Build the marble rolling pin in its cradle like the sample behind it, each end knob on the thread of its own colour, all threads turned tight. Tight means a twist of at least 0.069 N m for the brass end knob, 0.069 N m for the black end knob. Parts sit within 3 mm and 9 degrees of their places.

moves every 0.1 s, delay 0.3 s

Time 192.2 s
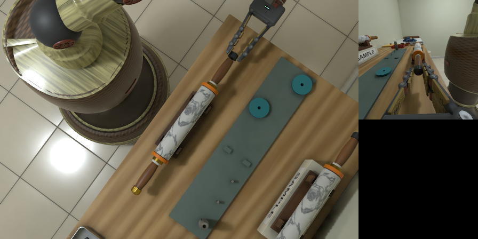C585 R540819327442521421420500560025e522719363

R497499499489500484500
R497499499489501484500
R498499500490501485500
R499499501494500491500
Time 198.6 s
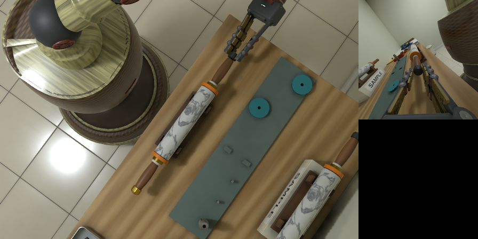C585 R540819327442520421442557558026e521720362

R498499500469512455510
R498499500469512455500
R498499500471511458500
R498499500481507473500
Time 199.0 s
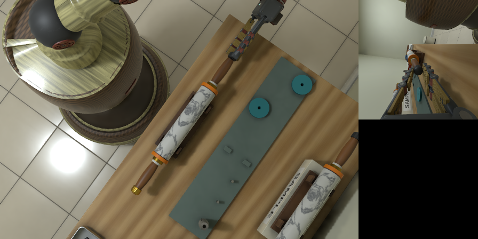C585 R540819327441520421502597523027e520721362

R498499500493503489500
hold
R499498499
hold
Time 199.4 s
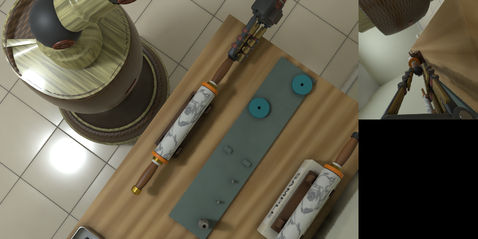C585 R540819327441520421547587487031e520722362

hold
Re509498505
Re509498505
Re509498505
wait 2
R498498500513495518500
